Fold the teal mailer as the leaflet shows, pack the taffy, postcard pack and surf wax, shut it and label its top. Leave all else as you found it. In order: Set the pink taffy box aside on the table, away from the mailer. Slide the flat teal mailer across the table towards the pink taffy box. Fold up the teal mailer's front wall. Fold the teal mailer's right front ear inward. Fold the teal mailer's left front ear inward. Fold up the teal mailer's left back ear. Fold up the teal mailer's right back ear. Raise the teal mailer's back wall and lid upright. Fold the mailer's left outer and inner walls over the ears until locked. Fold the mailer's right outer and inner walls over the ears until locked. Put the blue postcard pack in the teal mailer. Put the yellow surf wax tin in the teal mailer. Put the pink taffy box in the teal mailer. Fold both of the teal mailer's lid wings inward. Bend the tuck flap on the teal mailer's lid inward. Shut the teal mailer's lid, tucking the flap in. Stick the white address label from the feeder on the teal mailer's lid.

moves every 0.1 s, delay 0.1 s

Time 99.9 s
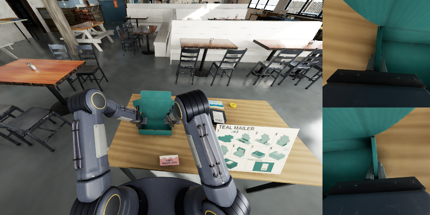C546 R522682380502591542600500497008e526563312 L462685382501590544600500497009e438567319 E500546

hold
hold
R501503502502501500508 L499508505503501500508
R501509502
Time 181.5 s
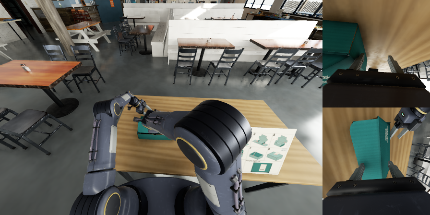C546 R492647351502587550503450587063e520543274 L479674399564577498504500600070e441591331 E500546

R501514506
R501513509
R501512511
R501511511
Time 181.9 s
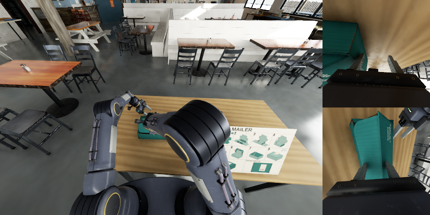C546 R492654355502587550503450587054e517546278 L479674399564577498504500600070e442591331 E500546

R501513501
R501516492500500500505
R500515488495500500500
R500511490491500500511
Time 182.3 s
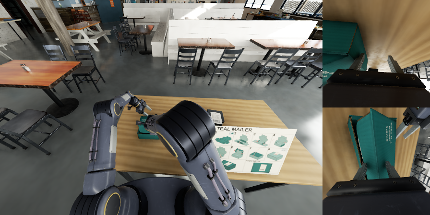C546 R492660354502587549503451587055e514548281 L479674398564577498504500600070e442591331 E500546

R501511491487500500500
R500511490484500501514
R500510492484500501500
R500511493484500501500
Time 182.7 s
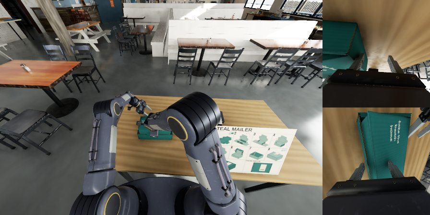C546 R492665350502596528503472596070e523549293 L479674398564577498504500600070e441591331 E500546

R500511495485500501500
R500509496488500501500
R500505497493500501500
hold
